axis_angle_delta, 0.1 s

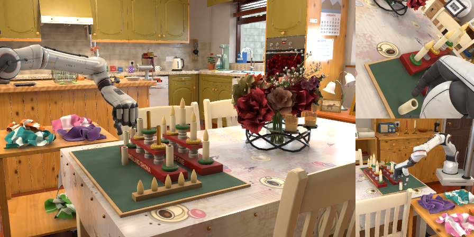R 598 501 840, 0 0 -100, 80 -60 0, 24, tips 21 35 177, 22 99 178, 9 62 105, -14 57 94, -31 55 85. Camera 695 -863 1136, 8 98 -18, 100 -9 -1

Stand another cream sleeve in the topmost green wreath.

position: 0.0 0.0 0.0; gripper: 1.2; thumb: 0.0 1.0 0.0; index: 0.0 -1.1 0.0; middle: 0.0 0.0 0.0; ring: 0.0 0.0 0.0; little: 0.0 0.0 0.0
